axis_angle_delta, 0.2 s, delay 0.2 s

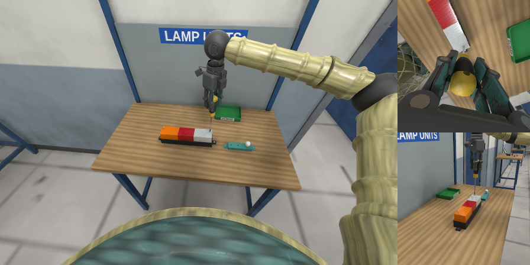R 673 4 260, 0 0 -100, 73 -68 0, 32. Camera 130 8 656, 68 7 -73, 10 -99 0

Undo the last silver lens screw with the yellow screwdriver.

position: -0.1 0.1 0.1; rotation: 0.00 0.00 -1.00 44.6; gripper: 2.3
